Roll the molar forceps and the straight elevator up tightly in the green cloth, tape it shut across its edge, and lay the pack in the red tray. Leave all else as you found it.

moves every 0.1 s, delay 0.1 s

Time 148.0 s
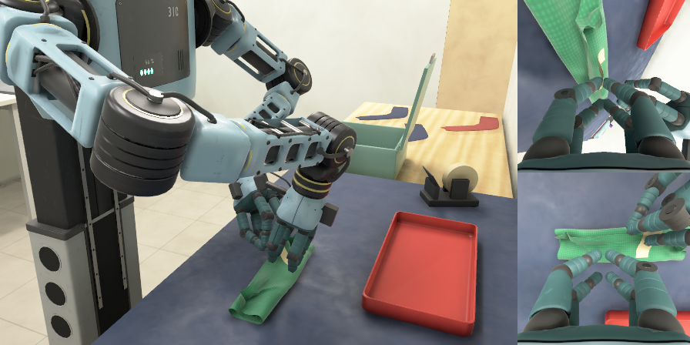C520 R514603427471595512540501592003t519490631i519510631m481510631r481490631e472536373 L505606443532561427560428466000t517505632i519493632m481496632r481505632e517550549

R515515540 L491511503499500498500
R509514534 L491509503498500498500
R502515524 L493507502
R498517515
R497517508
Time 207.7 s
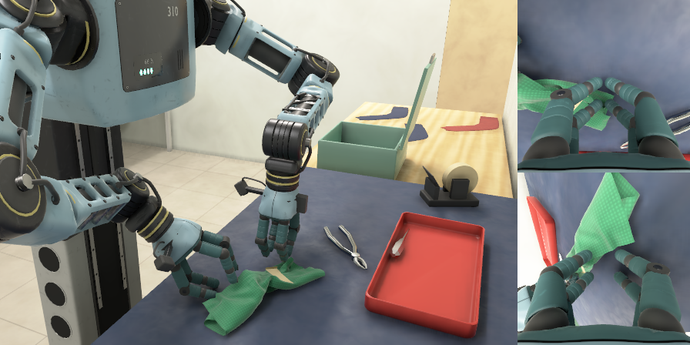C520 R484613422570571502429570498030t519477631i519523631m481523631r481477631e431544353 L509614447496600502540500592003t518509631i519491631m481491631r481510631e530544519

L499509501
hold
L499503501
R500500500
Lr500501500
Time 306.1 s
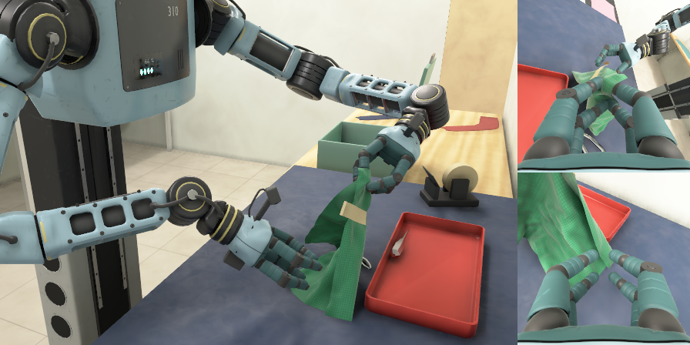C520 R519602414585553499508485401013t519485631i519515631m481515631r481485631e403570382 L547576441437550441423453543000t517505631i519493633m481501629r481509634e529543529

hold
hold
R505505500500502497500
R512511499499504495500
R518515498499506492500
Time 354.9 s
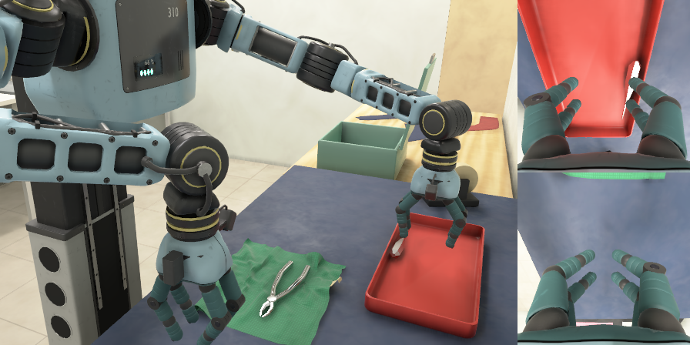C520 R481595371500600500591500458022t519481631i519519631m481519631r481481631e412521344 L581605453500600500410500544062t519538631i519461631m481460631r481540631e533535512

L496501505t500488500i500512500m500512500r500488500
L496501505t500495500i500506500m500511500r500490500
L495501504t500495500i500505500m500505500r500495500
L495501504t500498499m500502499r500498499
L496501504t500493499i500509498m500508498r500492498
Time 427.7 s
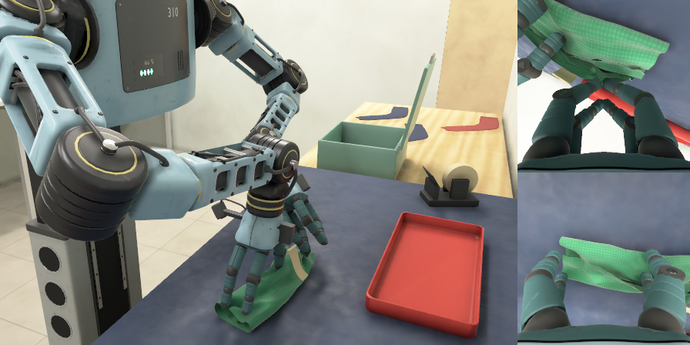C520 R498612419489599495541509591112t519436631i519564631m481565631r481435631e456544364 L525607446546566441538546581000t519506629i519493631m481495632r481504632e516551551

R502501499m500498501
R504500498
R504497498
R502493499
R497490501
R492488503m500500499
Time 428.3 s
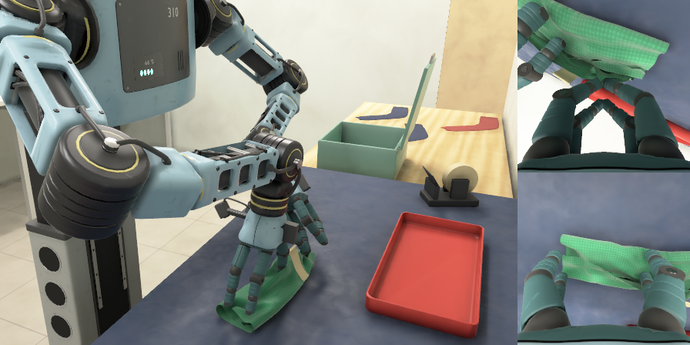C520 R499611418488599495541510591112t519436631i519564631m481563632r481435631e457544364 L526607446546566441538546581000t519506629i519493631m481495632r481504632e516551551

R487491506m500501500e500496497
R485495507
R487498505m500501500
R492499503
hold
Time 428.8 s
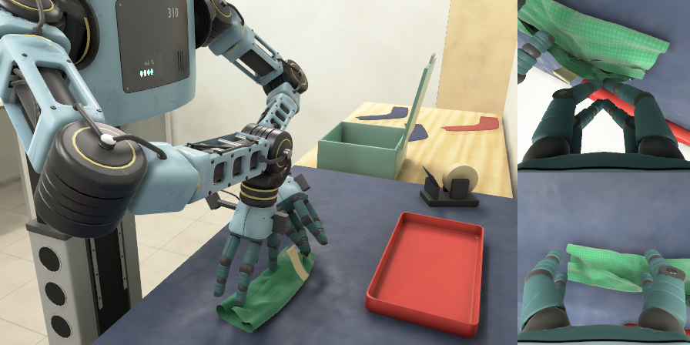C520 R495608420489599494541510590112t519436631i519564631m481564631r481435631e456543362 L525607446546566441538546581000t519506629i519493631m481495632r481504632e516551551

hold
hold
R492498506498500501500
R484496512495500502500
R478496516494500503500
R478498517493500503500
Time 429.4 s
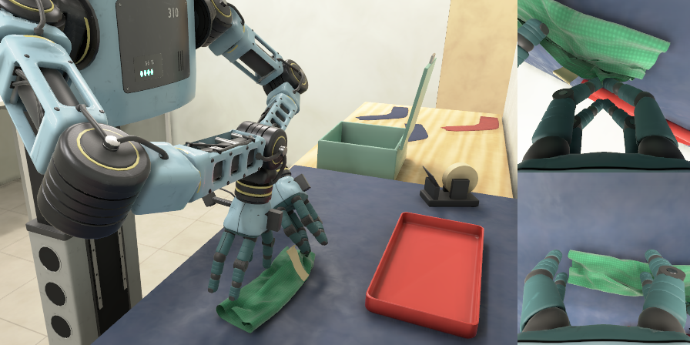C520 R491608423487599491541514590112t519436631i519564631m481564631r481435631e458544364 L525607446546566441538546581000t519506629i519493631m481495632r481504632e516551551

R483505513
R490512508
R496516502499500501500
R501516499
R505510497
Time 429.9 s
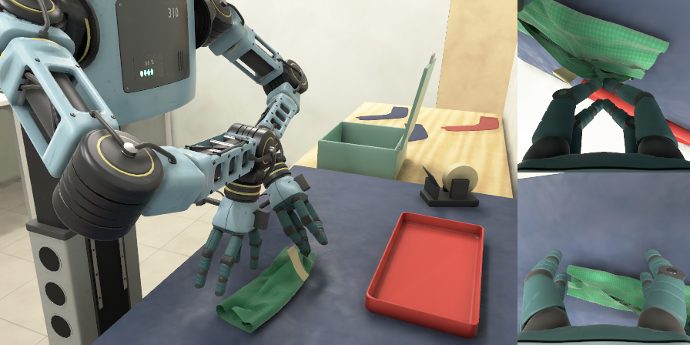C520 R488612426484598486541519589112t519436631i519564631m481564631r481435631e459547367 L525607446546566441538546581000t519506629i519493631m481495632r481504632e516551551

R509505496
R510500495
R511498495
R510497495
R509496495
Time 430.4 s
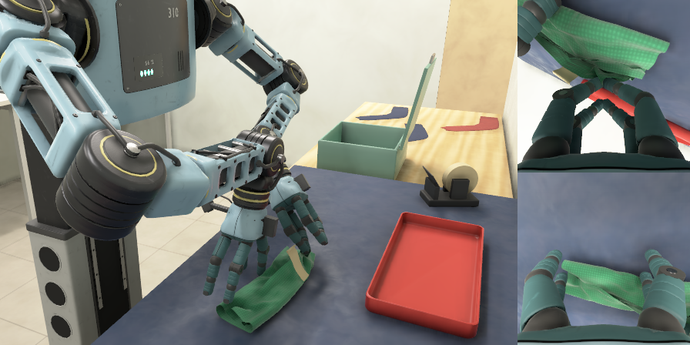C520 R492613424484598487541519589112t519436631i519564631m481564631r481435631e460546368 L525607446546566441538546581000t519506629i519493631m481495632r481504632e516551551

R506497497
R503498498
hold
hold
hold
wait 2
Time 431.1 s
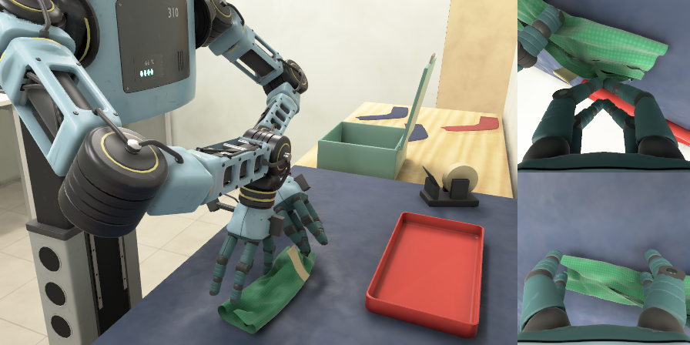C520 R493612423484598487541519589112t519436631i519564631m481564631r481435631e460546368 L525607446546566441538546581000t519506629i519493631m481495632r481504632e516551551

R500500499
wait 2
R499500500
hold
Rm500499500
hold
R501499499
R504498497
R507497496
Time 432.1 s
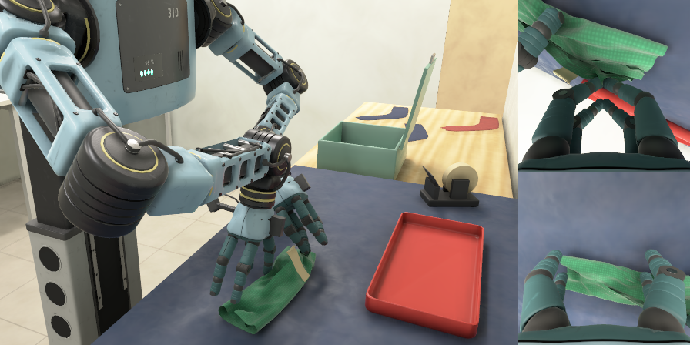C520 R494612423484598487541519589112t519436631i519564631m481564631r481435631e461546368 L525607446546566441538546581000t519506629i519493631m481495632r481504632e516551551

R509496495
R510496496
R510498495
R508499496
R505499497
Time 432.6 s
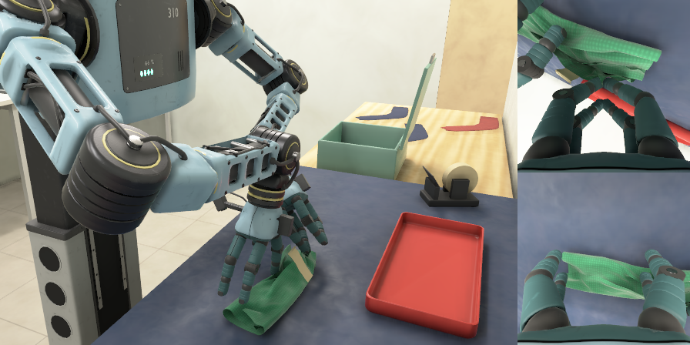C520 R498611421484598487541519589112t519436631i519564631m481564631r481435631e462545368 L525607446546566441538546581000t519506629i519493631m481495632r481504632e516551551

hold
Rm500501500
hold
hold
hold
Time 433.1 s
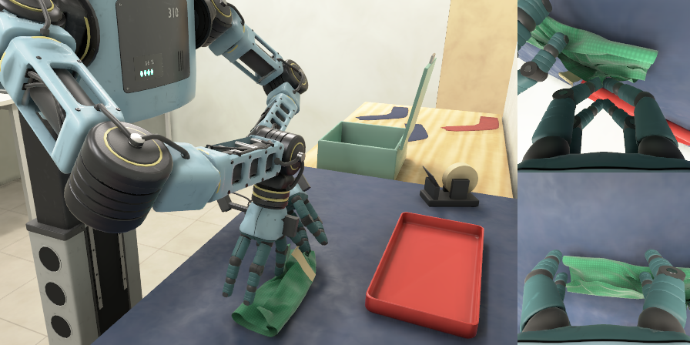C520 R499611421484598486541519589112t519436631i519564631m481563631r481435631e462544368 L525607446546566441538546581000t519506629i519493631m481495632r481504632e516551551

hold
R499496499
R500493498
R503493497m500501500
R505496496
R505501497
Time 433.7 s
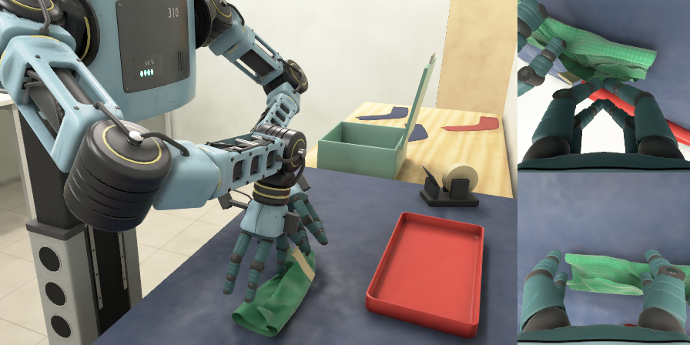C520 R500609420484598486541519589112t519436631i519564631m481565631r481435631e462544368 L525607446546566441538546581000t519506629i519493631m481495632r481504632e516551551

R504505498
R502505499
hold
hold
Rm500499500
hold
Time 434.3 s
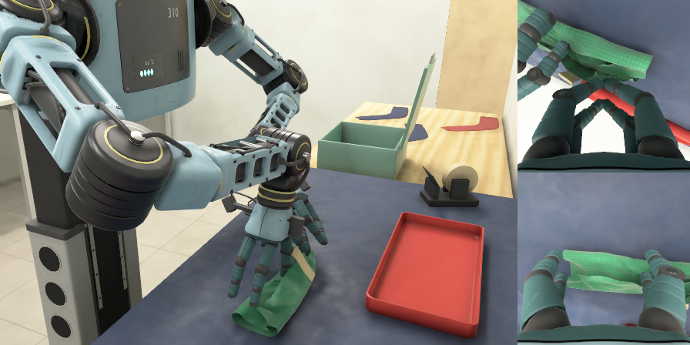C520 R501610419485598487541518589112t519436631i519564631m481564631r481435631e462544368 L525607446546566441538546581000t519506629i519493631m481495632r481504632e516551551

R499501500
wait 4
R499502500
R499503500
L496501501
L494503501
L493505502
L494505502
L495504502
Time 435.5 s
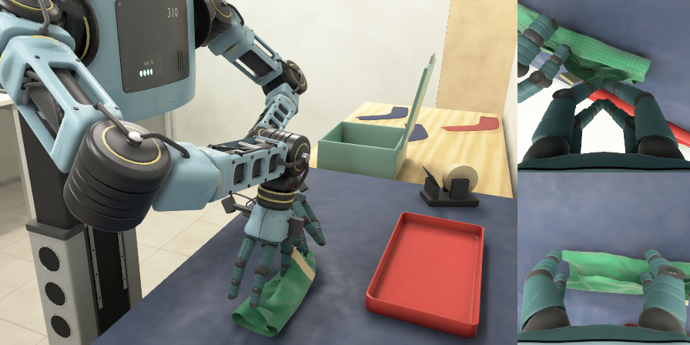C520 R501611419485598487541518590112t519436631i519564631m481564631r481435631e462544368 L524608447547566441538546581000t519506629i519493631m481495632r481504632e515552551

hold
hold
hold
hold
R498503499500501500500 L500500501t500475483i500540466m500540464r500459462
R498504499501501500500 Lt500488493i500523484m500523483r500477482
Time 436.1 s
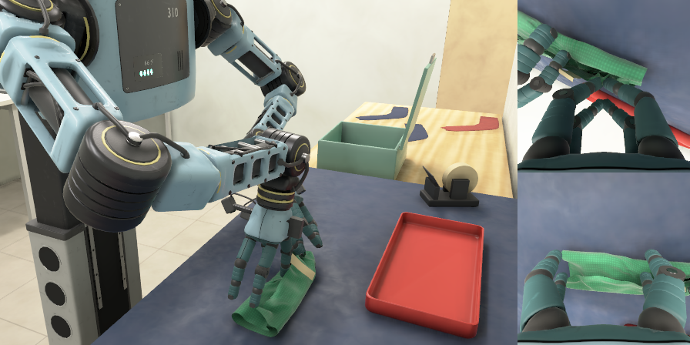C520 R501611419485598488541517590112t519436631i519564631m481564631r481435631e462544368 L523609447546566441538546581000t519506629i519493631m481495632r481504632e515552551

R498504499502500499500 L500500502t500504500i500500497m500498496r500503496
R499505499503500499500 L500500502t500511502i500490500m500489499r500513499
R499505499503500499500 L500500502t500512503i500489501
R499505499503500499500 L500500502
R498505499503500499500 L501501502t500503501i500496501m500496501
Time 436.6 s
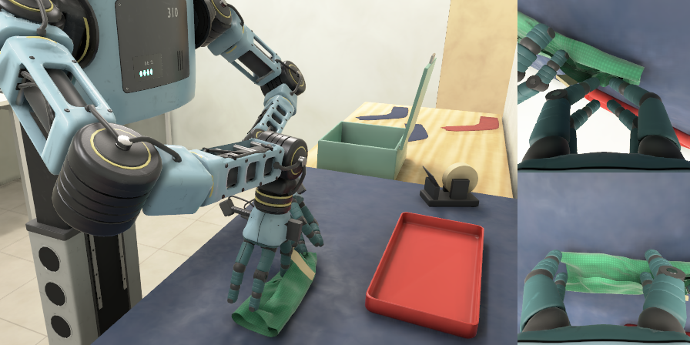C520 R501612419488599493542512590112t519436631i519564631m481564631r481435631e459544366 L524609448546566441538546581018t519517631i519484631m481485630r481515631e515552552

L501501502
R498504499503500500500 L501501503t500499499
R498504499502500500500
R499504499502500500500 Lt500499500
Rm500499501
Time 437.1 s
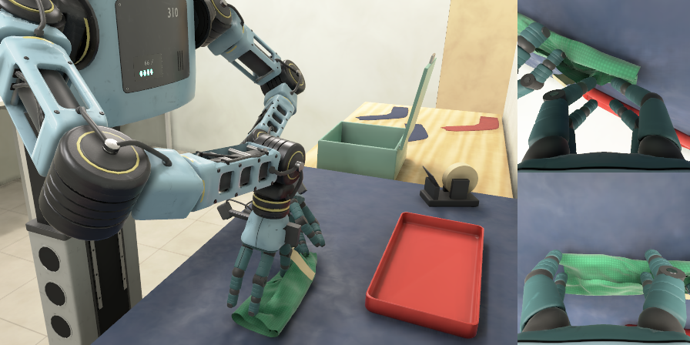C520 R501612419490599498542506591112t519436631i519564631m481564631r481435631e457545364 L524610449546566441538546581018t519517631i519483631m481483631r481517631e514551552

hold
L500499501501500500500t500506500i500494500m500494500r500506500
L500494505503501501500
Rm500498501 L500489508506501501500
L501485511508502502500m500497500r500503500
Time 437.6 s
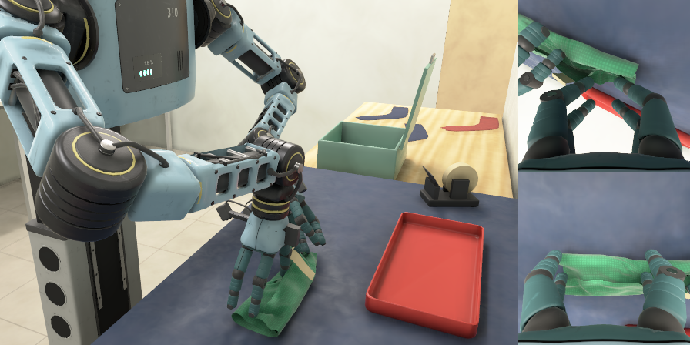C520 R501613419490600499542505591112t519436631i519564631m481565631r481435631e456545363 L524608450546568443538544582029t519522631i519478631m481478631r481522631e515550553

L502485511509502502500t500505500i500495500m500494500r500506500
L504488509509503503500t500517500i500484500m500483500r500517500
Rm500497501 L504492506508502503500t500527500i500473500m500472500r500528500
L505495504508502504500t500535500i500464500m500464500r500536500
L506496503507502504500t500524499i500472499
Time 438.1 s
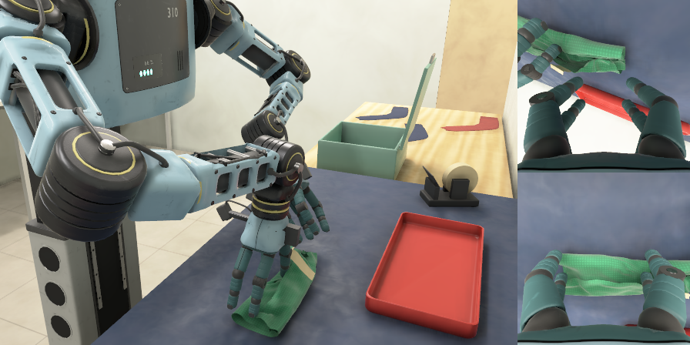C520 R501613419490600499542505591112t519436631i519564631m481565631r481435631e456545363 L526604453541576450539535585080t519550632i519453633m481453632r481547632e518545554

L506496502507502505500t500514499m500483499r500517499
L507497502507502505500t500505499
L507497502507502505500e510489494
L507497502507502505500
L507497502507502505500
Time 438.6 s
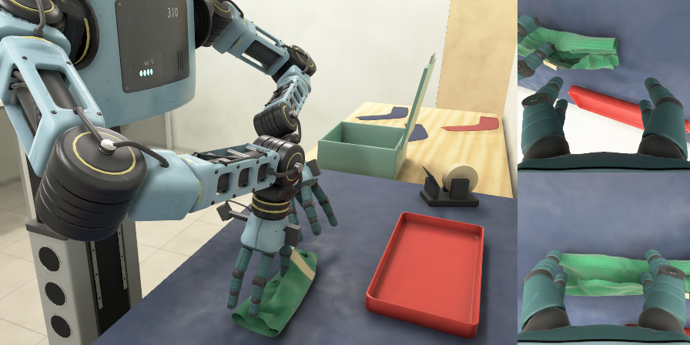C520 R501613419490599499542505591112t519436631i519564631m481565631r481435631e456544364 L528603454535583456539530587111t519564631i519437631m481436631r481564631e522541552

Rm500497502 L507497502508502505500
L507497502507502505500
L506497502507502505500
Rm500496501 L507498502507502505500
L507497502507502504500
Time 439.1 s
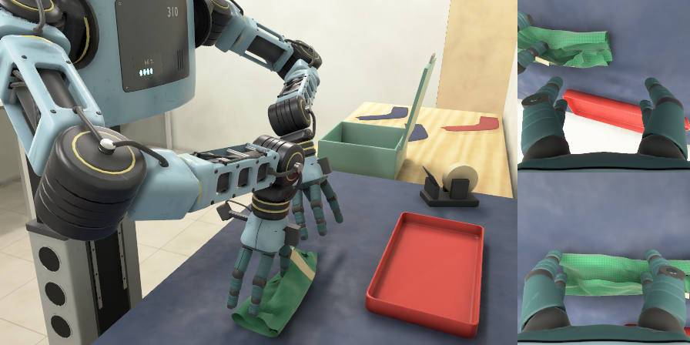C520 R501612419490600499542505591112t519436631i519564631m481565631r481435631e456544363 L531603455528589464540523589111t519564631i519437631m481436631r481564631e524539550

L506498501507502504500
L505498500507502504500
L504498498507502504500
L503498497506502504500
L502499496505501504500
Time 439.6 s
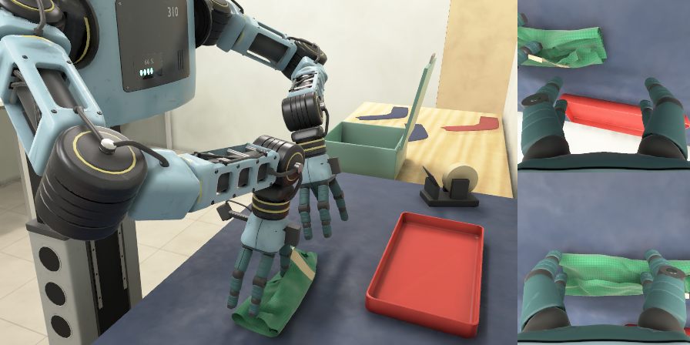C520 R501613419490600499542505591112t519436631i519564631m481564631r481435631e456544364 L533602456521594472541517589111t519564631i519437631m481436631r481564631e527537546

L501500495505501503500
L501501494504501503500
L500501493504501502500
L500501492504500502500
L499501492504500502500
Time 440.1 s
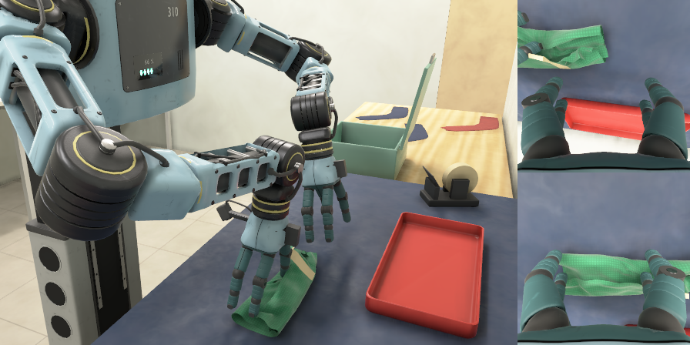C520 R501613419490600499542505591112t519436631i519564631m481564631r481435631e456544364 L534602453517596478542514590111t519564631i519437631m481436631r481564631e529538541

L499501492505500502500
L499502492505500503500
L500501492504501503500
Rm500496502 L500501492504501503500
L500501492504501502500
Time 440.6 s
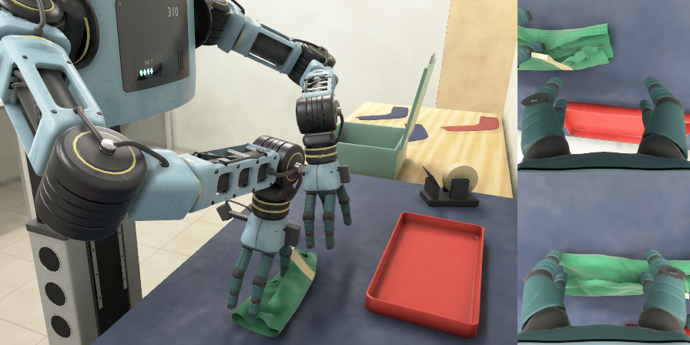C520 R501613419490600499542505591112t519436631i519564631m481565631r481435631e456544364 L534603450513598483542510590111t519564631i519437631m481436631r481564631e530539535

L499501492504500502500
L499502492504500502500
Rm500495501 L499501493504500502500
L500501495
hold
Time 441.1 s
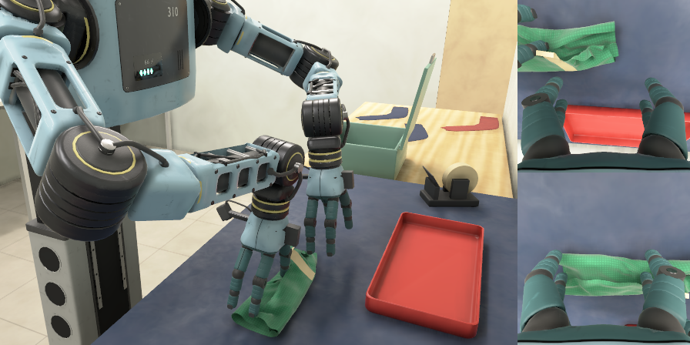C520 R501613419490600499542505591112t519436631i519564631m481564631r481435631e456544364 L534604447511599489542506591111t519564631i519437631m481436631r481564631e531539529

L499500499
hold
Rm500495502
hold
L500504500
L500512501
L500518501
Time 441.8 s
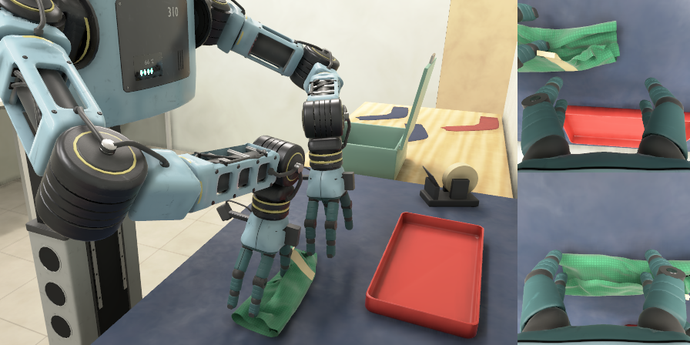C520 R501613419490599499542505591112t519436631i519564631m481564631r481435631e456544364 L534605447511599489542505591111t519564631i519437631m481436631r481564631e531540528

L500521501
L499520501
L498517501
L495512502500500500500
Rm500495503 L493507503
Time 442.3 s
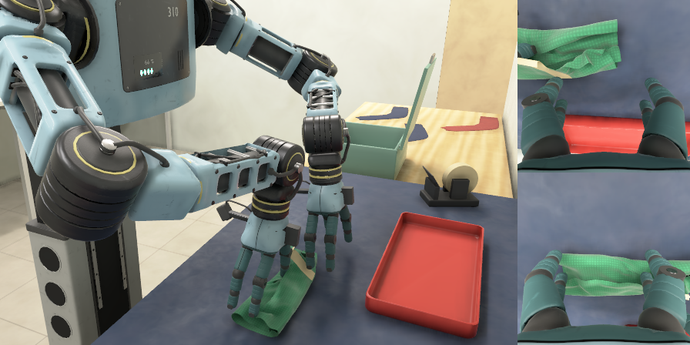C520 R501613419490599499542505591112t519436631i519564631m481564631r481435631e456544364 L534612447510599489542505591111t519564631i519437631m481436631r481564631e530543528

L491503503
L490501503
L490500504
L490500504
Rm500494501 L491500503
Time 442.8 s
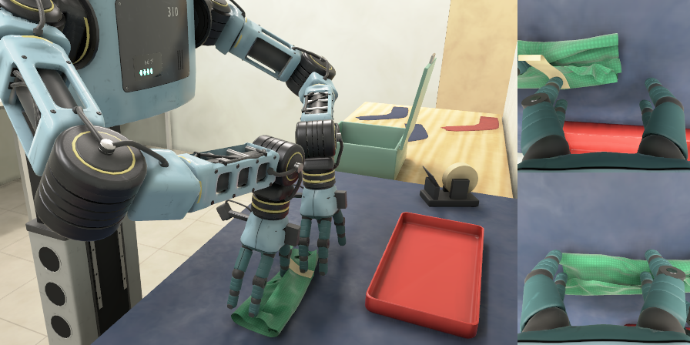C520 R501612419490600499542505591112t519436631i519564631m481564632r481435631e456544363 L530614448510599489542505591111t519564631i519436631m481436631r481564631e529543529

L494500502i500499500
hold
hold
hold
L496499501
Rm500495502 L493499502
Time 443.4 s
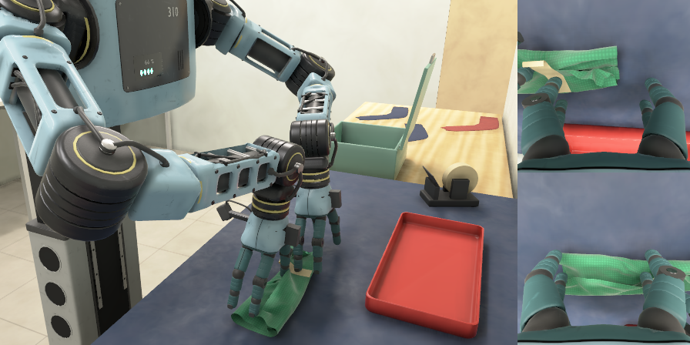C520 R501613419490600499542505591112t519436631i519564631m481564631r481435631e456544364 L529614449510599489542505591112t519564631i519435631m481436631r481564631e529544530

L491499503
L491499503i500501500
L491500503
L491500502
L491500502
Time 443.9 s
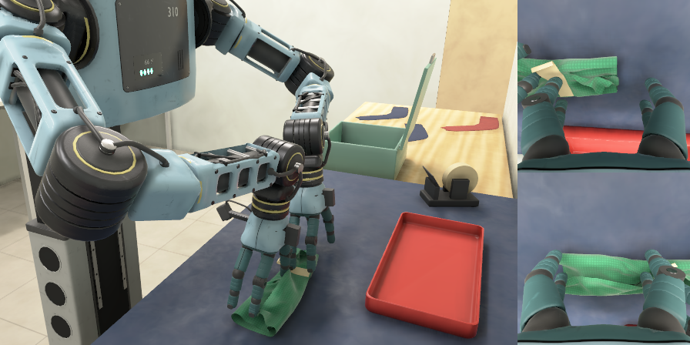C520 R501613419490600499542505591112t519436631i519564631m481564631r481435631e456544364 L525613450510599489542505591112t519564631i519436631m481436631r481564631e529544530

L492501502
L493502502
L495504502
hold
Li500500501
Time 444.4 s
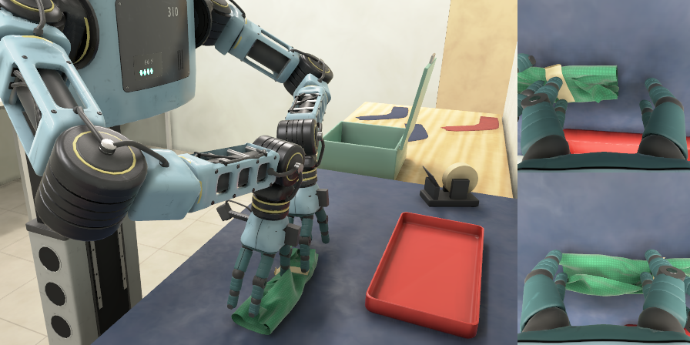C520 R501613419490600499542505591112t519436631i519564631m481564631r481435631e456544364 L523614451510599489542506591112t519564631i519435631m481436631r481564631e528545531

hold
hold
L499502500
Li500502501
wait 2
L499500500e503497497
L498497500i500502500
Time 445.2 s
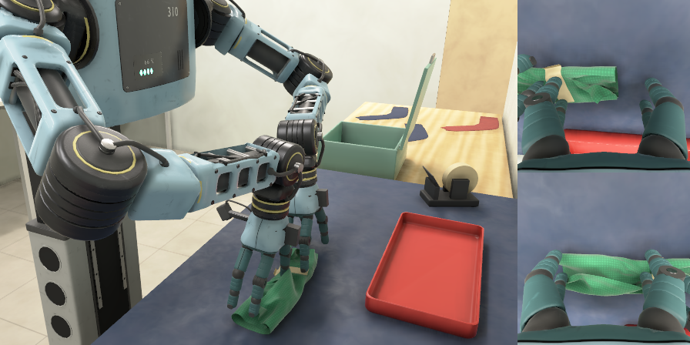C520 R501613419490600499542505591112t519436631i519564631m481564631r481435631e456544364 L523614451510599488542507591112t519564631i519435631m481436631r481564631e528545531

L496497500
L494497500i500502500
L492498500
L492500500i500499500
L493502500505500498500
